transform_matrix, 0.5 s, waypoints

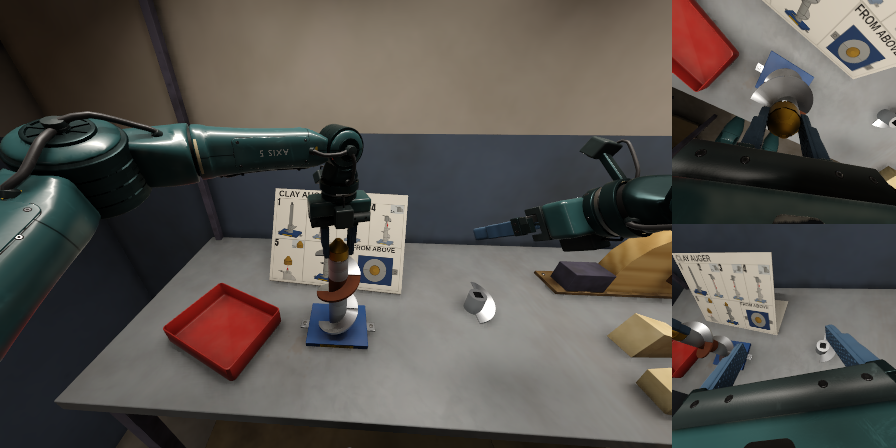R 477 -287 1203, 73 26 -64, 33 -94 0, 110. L 498 19 1130, 0 0 -100, 28 -96 0, 40. Base. Camera 120 4 1410, 87 4 -50, 5 -100 0
right matrix: 0.602 0.333 0.726 0.477 0.209 -0.943 0.260 -0.287 0.771 -0.004 -0.637 1.203; gripper: 0.110
left matrix: 0.961 0.277 0.004 0.498 0.277 -0.961 0.004 0.019 0.005 -0.003 -1.000 1.130; gripper: 0.040
base: 0.000 0.000 0.000

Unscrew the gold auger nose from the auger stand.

left matrix: 0.242 0.970 0.010 0.498 0.970 -0.242 0.000 0.019 0.002 0.010 -1.000 1.130; gripper: 0.029
